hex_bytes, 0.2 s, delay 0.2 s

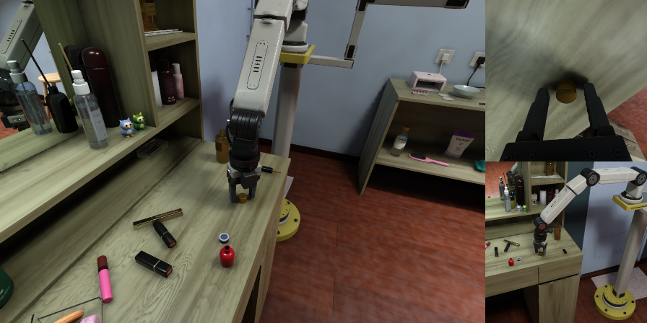R 13 407 460, 0 100 0, 92 0 38, 40. Camera 425, 2 56 83, 100 -3 0

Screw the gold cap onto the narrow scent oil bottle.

800800800800800800694
